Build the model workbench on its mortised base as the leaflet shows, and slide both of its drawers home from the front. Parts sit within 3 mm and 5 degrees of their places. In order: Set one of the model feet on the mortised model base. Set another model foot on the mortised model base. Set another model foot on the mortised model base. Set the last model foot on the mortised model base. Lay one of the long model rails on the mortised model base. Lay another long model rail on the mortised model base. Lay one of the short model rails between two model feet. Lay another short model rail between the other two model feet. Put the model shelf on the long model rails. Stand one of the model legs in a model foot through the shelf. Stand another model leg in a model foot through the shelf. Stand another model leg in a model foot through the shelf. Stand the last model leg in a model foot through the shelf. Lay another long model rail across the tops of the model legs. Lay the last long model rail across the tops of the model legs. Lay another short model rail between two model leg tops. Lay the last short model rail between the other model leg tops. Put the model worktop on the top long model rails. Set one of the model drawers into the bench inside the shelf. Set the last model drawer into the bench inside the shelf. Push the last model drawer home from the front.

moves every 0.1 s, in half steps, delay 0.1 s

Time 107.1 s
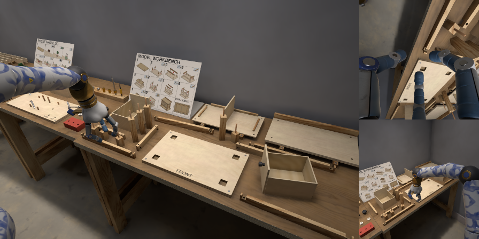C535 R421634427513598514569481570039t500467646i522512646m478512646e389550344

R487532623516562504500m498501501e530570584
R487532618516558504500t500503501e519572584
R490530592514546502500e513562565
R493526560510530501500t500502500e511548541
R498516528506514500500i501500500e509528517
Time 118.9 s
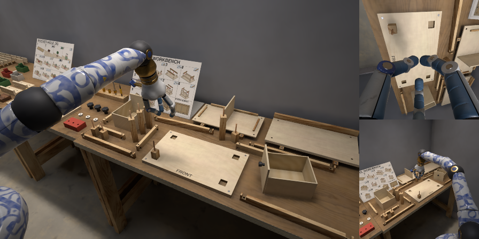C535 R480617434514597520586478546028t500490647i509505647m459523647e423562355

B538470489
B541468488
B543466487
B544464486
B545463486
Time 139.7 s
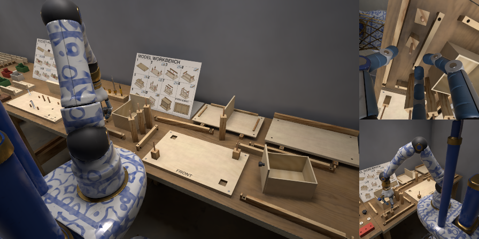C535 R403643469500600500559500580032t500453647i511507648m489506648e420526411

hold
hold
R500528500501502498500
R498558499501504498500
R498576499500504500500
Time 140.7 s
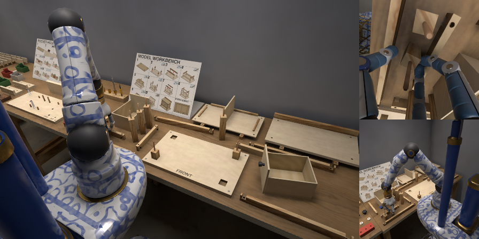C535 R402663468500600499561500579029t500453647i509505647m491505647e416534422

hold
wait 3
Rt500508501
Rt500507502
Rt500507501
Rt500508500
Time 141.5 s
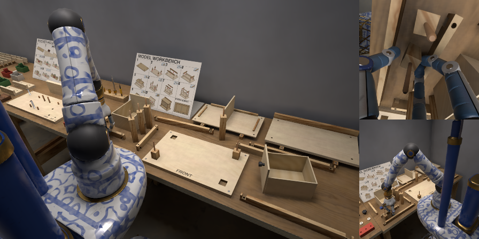C535 R402663468500600500561500579025t500459648i509505647m491505647e416534422

Rt500510500
Rt500509500
Rt500509499m500499500
Rt500511498i499498499m500498499
Rm500496499
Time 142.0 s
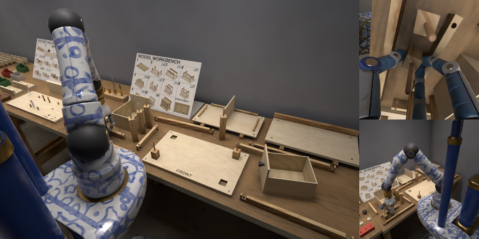C535 R402663468500600500561500579020t500468648i509507647m492507647e416534422

Ri499495498m500494498
Ri500493498m500492498
Ri499492497m501492497
R500496500i499492497m502491497
R500472500
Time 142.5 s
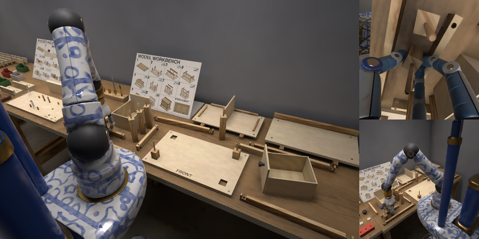C535 R402663468500600500561500579019t500468649i508506646m491506646e416534422

R504442501
R520412499
R538394496500498500500
R557388494
R568390492498496499500
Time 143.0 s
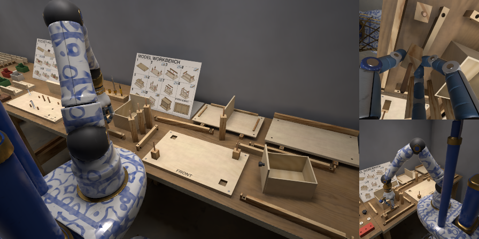C535 R408643467500600500561500580018t500468649i508505646m491505646e423524407

R572392492498496499500
R577394493498496499500
R586404492498496499500
R598420490498494499500
R613450488498494499500
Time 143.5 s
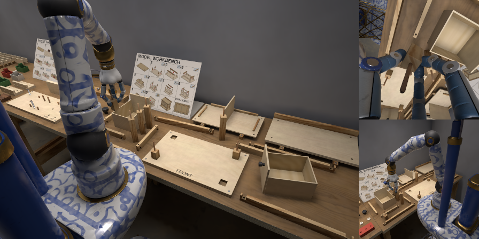C535 R428616466500600501558499582018t500468649i508505646m491505646e431517391

R623482488498494499500
R622520489498494499500
R615552489498494499500
R600580490498494499500
R585596491
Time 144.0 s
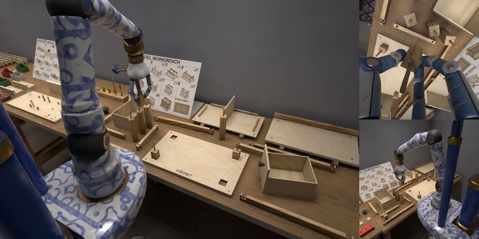C535 R458619463499600500553501585018t500468649i508505646m491505646e437519396

R578604491501496498500
R577606493501496498500
R577606493501496498500
R572602492501496498500
R555582493
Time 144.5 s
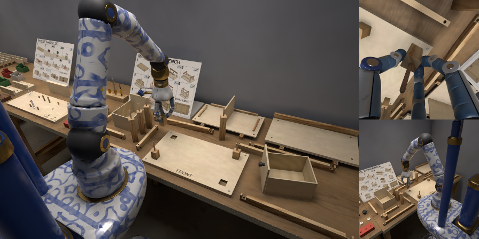C535 R478646461499600499550501587018t500467649i508505646m491505646e449528413

R534558496503498499500
R516530498
R506512499
hold
hold
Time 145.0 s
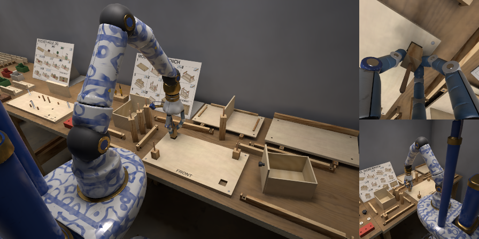C535 R485656460499600500549500587018t500467649i508505646m491505646e454533417

R499500504491502499500
R501504506481502500500
R501508506
R501512503494500501500
R501510498
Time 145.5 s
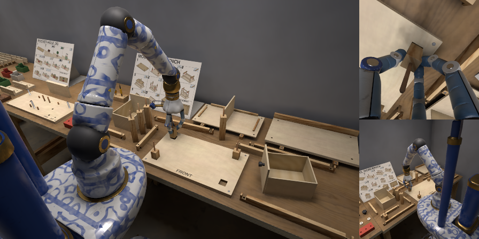C535 R485658461499600492549508587018t500467649i508505646m491505646e454536422

R500510500
R500512500
R500516500
R500512500
hold
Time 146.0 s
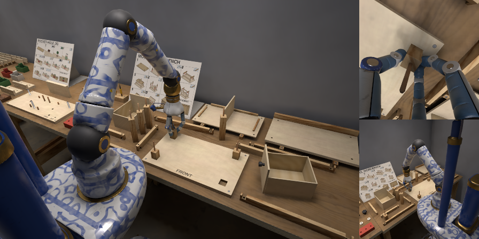C535 R485661461499600492549508587018t500467649i508505646m491505646e454538423

hold
Rt500492500i500500502m500501501
R500500500t500491500i500500501
Rt500491500
Rt500491499
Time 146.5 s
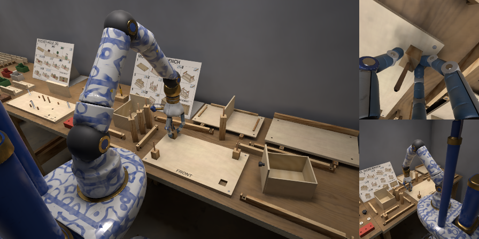C535 R485661461499600492549508587024t500459649i508505647m491505647e455538423

Rt500491499
Rt500491499
hold
hold
Rm500499499
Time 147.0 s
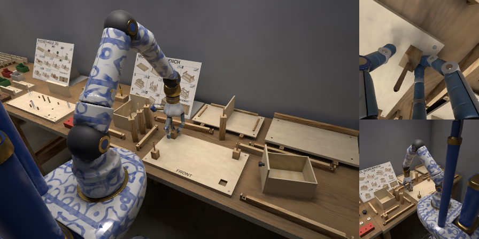C535 R485661461499600492549508587031t500448648i508505647m491505646e455538423

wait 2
R502490504
R503478507
R502468504t500502500
R502466501t500503500
R500478500t500504499
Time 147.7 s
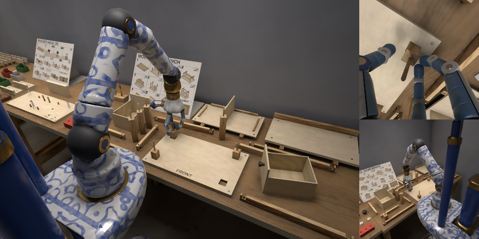C535 R486656462499600492549508587030t500450648i508505647m491505646e453535421

R500492500
Rt500502499
hold
R500496500t500503500i513507500m488508501
R500472500t500508500i515509500m485509501
R498446499500498500500t500512500i514508500m487508500
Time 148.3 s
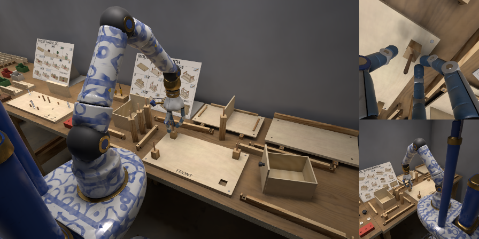C535 R485654462499600492549508587035t500454647i513507647m487508647e452534420

R486424500500488500500t500512500
R466418504501474503500t500513500
R442426507502452504500t500504498i493496497m506496497
R422438509501434506500t500502500i501500500m499500500
R412446507501426506500t500503499i498499499m501499499
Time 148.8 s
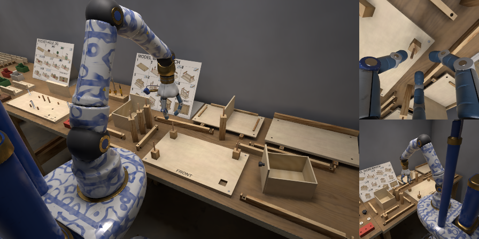C535 R477635463499600493525507597036t500470646i521512646m480512645e445525408

R409448507501424506500t500511498i492496497m508496497
R409448507501424506500t500501500i502502501m498502501
R408450509501424506500t500499501
R408462509502424504500
R410472510504424505500
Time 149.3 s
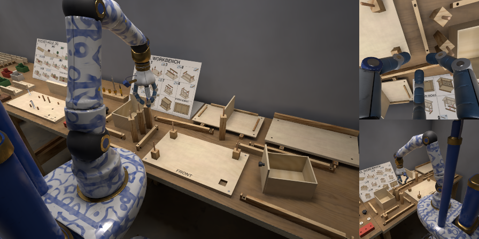C535 R453622465500600495457505590035t500473646i522513646m478513646e438519398

R410484510501424506500
R408494509501424506500i501500500
R408502509502424504500
R409508507502424504500
R409522507502424504500
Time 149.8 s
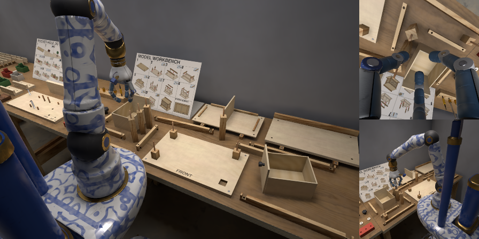C535 R429619467500600497409502541038t500472647i524514647m477514646e434519398

R410536510502424504500
R410552510503424502500e479516539
R409562507503424502500
R409568507503424502500
R414566508503428502500
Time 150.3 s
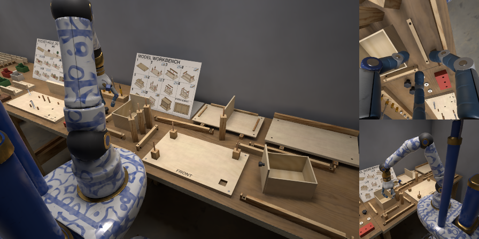C535 R405632469500600498404500473039t500472647i524514647m477514646e429524409

R431554507503442502500
R449538505503460502500
R474520502502478501500
R493506500
hold
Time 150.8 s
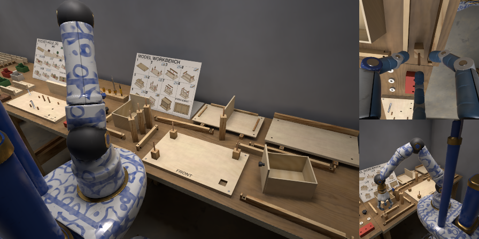C535 R391642470500600499422499438039t500472647i524514647m477514646e426529417

hold
hold
hold
R502500501
hold
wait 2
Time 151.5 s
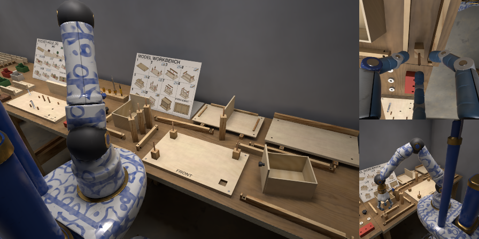C535 R391642470499600500422499438039t500472647i524514647m477514646e426529417

Rt500509500i492495500m490506500
Rt500509502i493496501m489506500
Rt500510501i493496501m489506500
Rt500511499i493496500m489506500
Ri492495499
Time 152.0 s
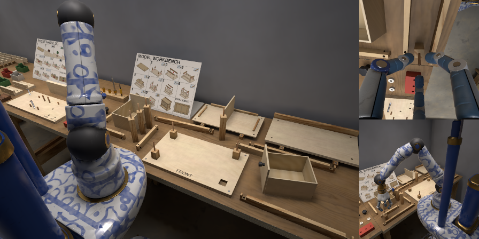C535 R391642470499600500422499438034t500484648i516509648m465521647e426529417

Rt500506499i492496499
Ri495497499
hold
hold
R500528500
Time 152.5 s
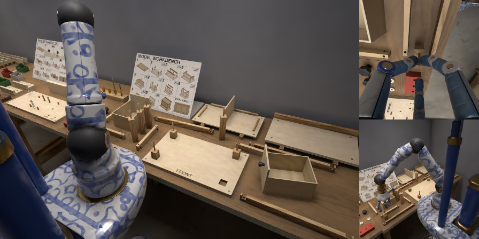C535 R391642470500600500422499438028t500490647i509505647m460523647e426529417

R500558500
R500578500
R500580500
R497564501
R494544501
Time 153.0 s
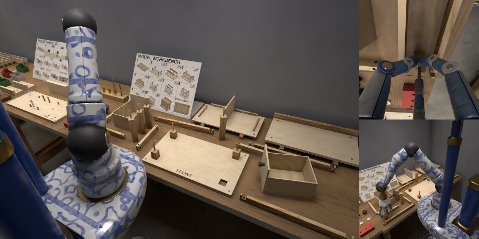C535 R391660470500600499422499438028t500490647i509505647m460523647e424537427

R494522501
hold
hold
R501500498
Rm506496500
Rm504497501
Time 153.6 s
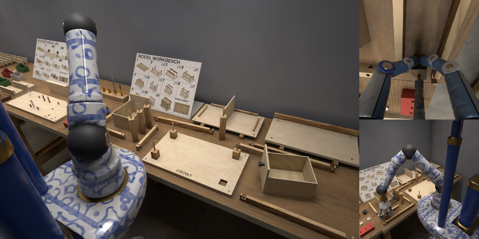C535 R391663470499600500422499438028t500490647i509505647m460523647e422538428

Rm504497501
Rm504498501
Rm505497501
Rm506497500
Rm506497500
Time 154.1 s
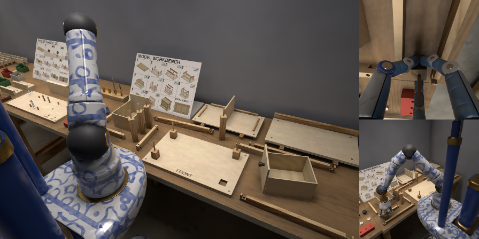C535 R391663470499600500422499438022t500490647i509505647m468518648e423538428

Rm506497500
Rm506497499
Rm507496499
Ri499501500
Ri498502500
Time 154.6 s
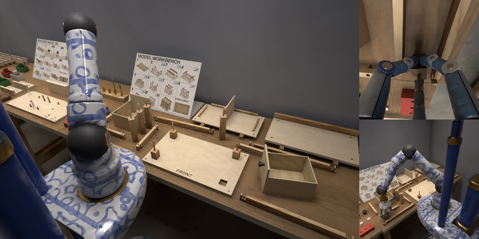C535 R391663470499600500422499438020t500490647i509504647m471517648e422538428

Ri497503500
R503494499i496503500
R509472497501502498500i496503499
R520448492501506498500
R543426478500516500500
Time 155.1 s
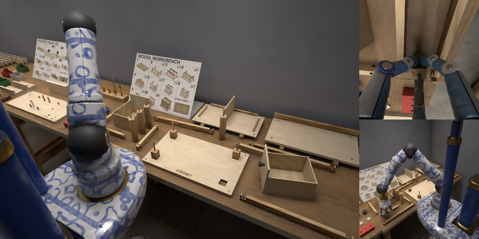C535 R393657470500600501420500439020t500490647i508506647m471517649e424535424

R565414466499524502500
R579410461500526500500
R580410459498526499500
R580410459497528501500
R581410460497528501500
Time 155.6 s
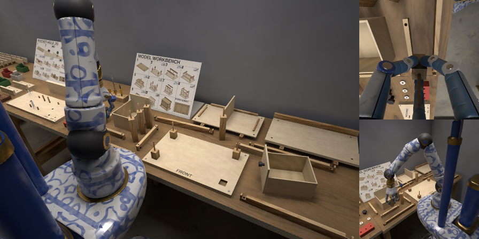C535 R412634460500600501409500459020t500490647i508506647m471517649e433520400

R581410460498528499500
R581412460498528499500
R588418457498530499500
R595434455497532501500
R602468450497534501500
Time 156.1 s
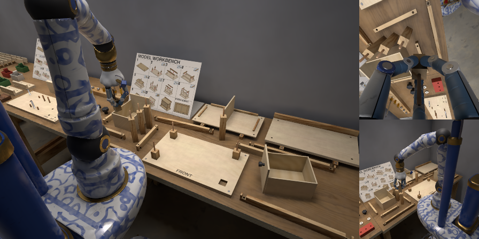C535 R434613450499600502401500485020t500490647i508506647m471517649e431515376

R607502446498536499500
R609530447497538498500
R606544448498538499500
R605548447498536499500
R605548442498536499500
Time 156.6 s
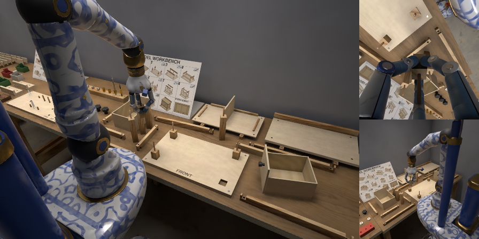C535 R462620436499600501402499518020t500490647i508506647m471517649e433514373

R601550437498536499500
R600550432499536497500
R596548427499538497500
R595548426499538497500
R593548425499536497500
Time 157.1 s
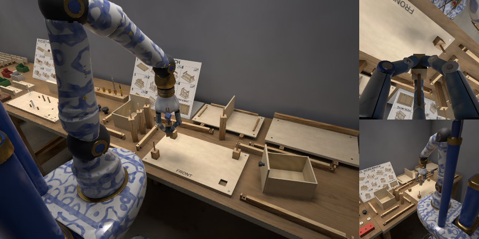C535 R487632419499600502413498549020t500490647i508506647m471517649e442516379

R594550423499536497500
R593548425498536499500
R595548426498538499500
R594548423498538499500
R591548424499536497500
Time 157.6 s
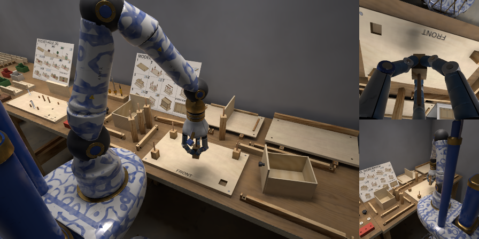C535 R511645400498600502433498574020t500490647i508506647m471517649e460521386

R589548427499534497500
R582546434498532496500e575542509
R558540452498524499500
R532532473498514499500
R513520487
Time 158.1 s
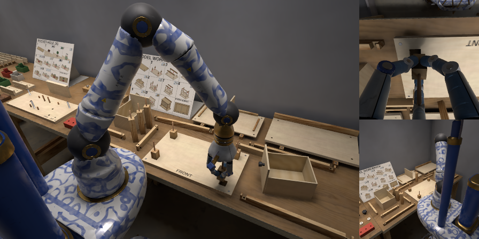C535 R528656386499600502453498588020t500490647i508506647m471517649e478530387

R505508496
hold
hold
R500502500499494497500
R500504500499488497500
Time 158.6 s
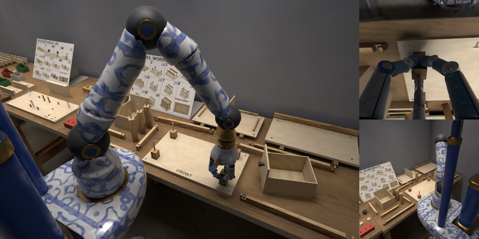C535 R529657386500600501452499588020t500490647i508506647m471517649e479531387

R498506499
R501508498501496498500
R501508498
R500508500500500500500
R499512502
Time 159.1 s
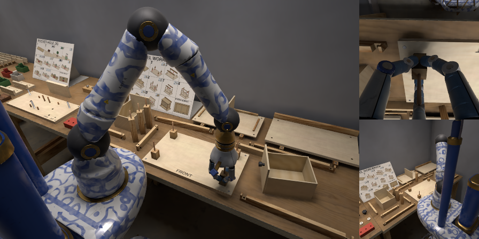C535 R529659386501600501448499585020t500490647i508506647m471517649e480531386

R500518500
R500514500
R500504500
hold
hold
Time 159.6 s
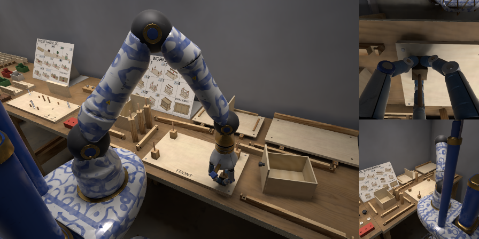C535 R529661386501600501448499585020t500490647i508506647m471517649e481533387

Ri500498500m493504501
hold
Rt500501499i500497499m492504500
Ri500499500m495503500
Rt500500501m496502499
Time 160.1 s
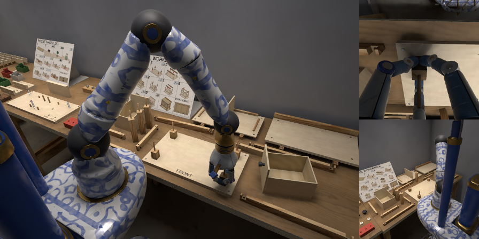C535 R529661386501600501448499585025t500491646i508504646m463521649e481533387

R500500500t500500501i500501500m497502498
hold
Ri500501500
hold
hold
R498490496
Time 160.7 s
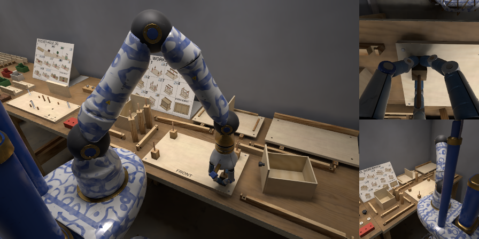C535 R529661386501600501448499585027t500490647i508505647m460523647e481533387

R497480493
R496470495
R498466499
R500476500
hold
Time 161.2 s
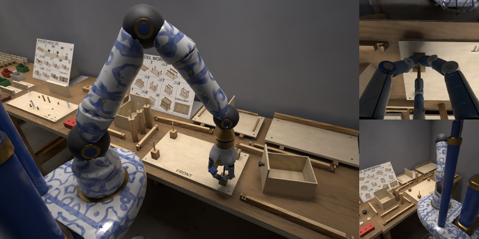C535 R529655385501600501448499585027t500490647i508505647m460523647e477529385

hold
hold
R500472500t500489499i510506500m515491500
R499440502t500486499i512507500m519489499
R493422517
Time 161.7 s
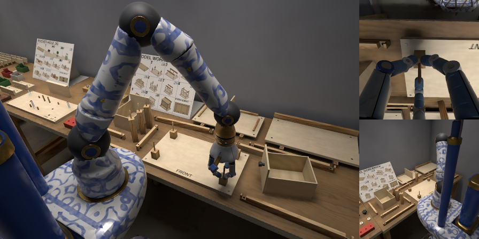C535 R528647385501600501448499585031t500480646i517509646m473515647e473527385

R486424539t500494500m509495499
R475444574499498502500
R463470607
R457496623
R456510624502498501500
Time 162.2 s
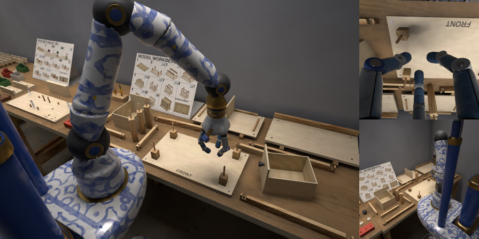C535 R521637406501600500447500585031t500476646i520512647m479512646e461522388

R456516624502496501500
R456518624
R457518627e494518560
R457518623502498501500
R456518624
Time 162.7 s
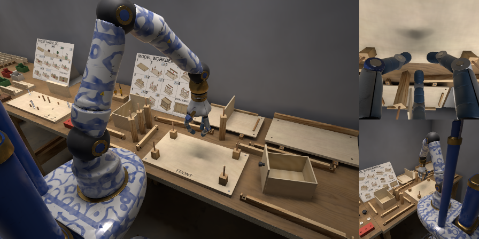C535 R509642438500600500446500584031t500476646i520512647m479512646e459526403

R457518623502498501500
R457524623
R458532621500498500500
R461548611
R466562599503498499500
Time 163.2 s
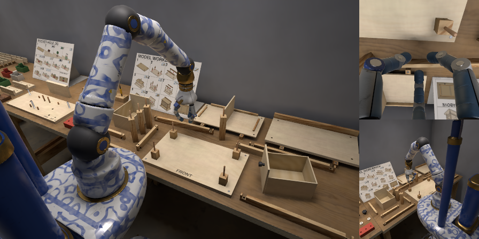C535 R497651472500600499444501583031t500476646i520512647m479512646e458537421

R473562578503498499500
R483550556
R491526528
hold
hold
